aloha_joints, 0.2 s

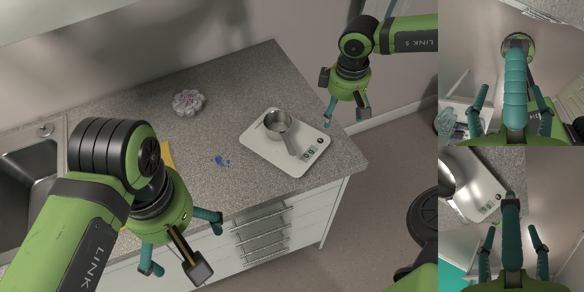R joints 48 116 -64 109 -78 73 -160, 265 -544 124, 0 0 -100, -42 -91 0, 79. L joints 127 1 -100 80 -52 88 -105, 407 -74 307, 0 0 -100, 0 -100 0, 102. Torso joints 800. Camera 223 4 748, 38 -46 -81, -88 -45 -16
[2.218, 0.014, -1.750, 1.397, -0.905, 1.543, -1.828, 1.00, 0.845, 2.017, -1.116, 1.904, -1.355, 1.273, -2.785, 0.77, 0.800]

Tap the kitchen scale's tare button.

[2.217, 0.013, -1.751, 1.393, -0.906, 1.543, -1.831, 1.00, 0.857, 2.064, -1.147, 1.901, -1.332, 1.260, -2.839, 1.00, 0.800]
